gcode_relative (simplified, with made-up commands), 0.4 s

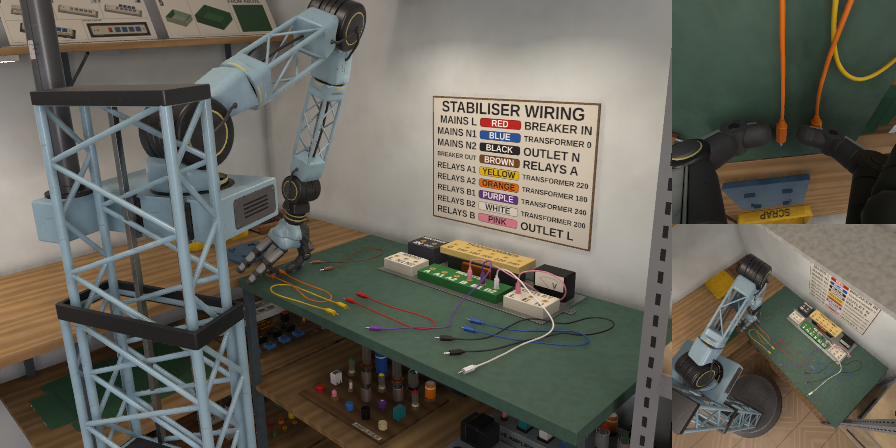R 581 152 848, 3 32 -95, -90 42 12, 25, tips 0 -25 158, 30 125 157, 0 23 160, -30 124 157. Camera -857 -792 1505, 85 45 -29, 45 -89 -5

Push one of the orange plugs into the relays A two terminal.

G91 G1 X0.0 Y0.0 Z0.0 A0.0 B0.0 C0.0 S18.9
M100 (thumb) 0.0 4.5 0.2
M100 (middle) 0.0 -4.6 -0.1
